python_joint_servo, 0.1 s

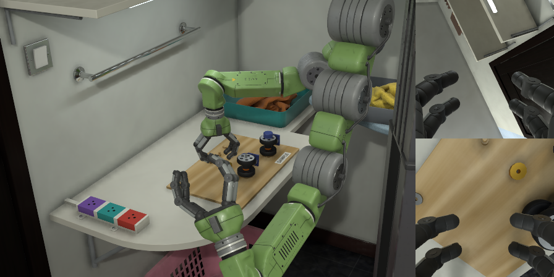R joints -5 -23 64 48 145 110 -52, 458 -163 847, -1 0 -100, -93 -37 1, 53, tips 19 -34 135, 18 35 135, -18 35 135, -18 -35 135. L joints 60 25 -6 54 -114 158 -24, 410 451 1153, 44 -53 73, 89 11 -45, 61, tips 19 39 147, 18 -39 147, -18 -39 147, -18 39 147. Torso joints 806. Base. Camera 233 1407 1697, 14 -89 -44, -99 -14 -4
right.servo_j([-0.090, -0.394, 1.126, 0.837, 2.523, 1.916, -0.905])
right.gripper.move(0.053)
right.move_thumb(0.019, -0.034, 0.135)
right.move_index(0.018, 0.035, 0.135)
right.move_middle(-0.018, 0.035, 0.135)
right.move_ring(-0.018, -0.035, 0.135)
left.servo_j([1.053, 0.443, -0.111, 0.949, -1.991, 2.754, -0.423])
left.gripper.move(0.061)
left.move_thumb(0.019, 0.039, 0.147)
left.move_index(0.018, -0.039, 0.147)
left.move_middle(-0.018, -0.039, 0.147)
left.move_ring(-0.018, 0.039, 0.147)
torso.move(0.806)
base.move(0.000, 0.000, 0.000)

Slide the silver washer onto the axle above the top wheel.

right.servo_j([-0.110, -0.158, 1.004, 0.663, 2.570, 1.825, -1.147])
right.move_thumb(0.019, -0.035, 0.135)
right.move_index(0.018, 0.034, 0.135)
left.servo_j([1.055, 0.441, -0.111, 0.951, -1.992, 2.757, -0.424])
left.gripper.move(0.062)
